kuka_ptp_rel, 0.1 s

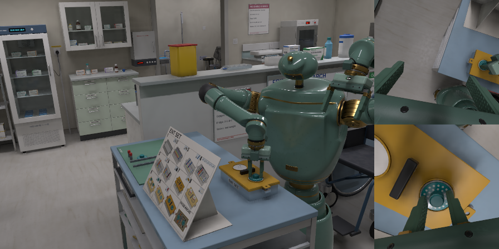R joints 123 17 -113 107 128 -81 89, 454 -42 81, 0 0 -100, -29 96 0, 33. L joints 143 58 -84 105 151 -121 73, 477 262 389, 41 -18 -89, -38 -93 1, 110. Torso joints 231. Base. Camera 1574 504 679, -75 -60 -29, -61 79 -5

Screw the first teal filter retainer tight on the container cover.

R: PTP_REL {A1 -1.89, A2 0.82, A3 2.14, A4 0.17, A5 -0.55, A6 -2.54, A7 -10.51}
L: PTP_REL {A1 0.01, A2 -0.05, A3 -0.01, A4 -0.01, A5 0.00, A6 0.00, A7 0.03}
